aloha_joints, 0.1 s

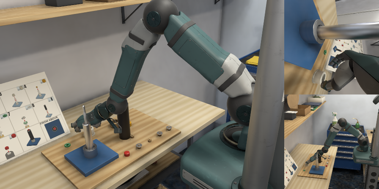R joints -21 43 114 -32 -59, 638 198 76, 64 -31 -71, 44 90 0, 58, tips 15 10 124, 21 83 125, 4 83 125. Torso joints 655. Base. Camera -250 625 665, 70 -57 -43, -65 -76 -5
[-0.364, 0.743, 1.983, -0.556, -1.031, 0.60, 0.015, 0.010, 0.124, 0.021, 0.083, 0.125, 0.004, 0.083, 0.125, 0.655, 0.000, 0.000, 0.000]

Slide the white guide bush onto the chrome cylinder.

[-0.360, 0.757, 1.970, -0.557, -1.031, 0.61, 0.015, 0.010, 0.124, 0.021, 0.083, 0.125, 0.004, 0.083, 0.126, 0.655, 0.000, 0.000, 0.000]
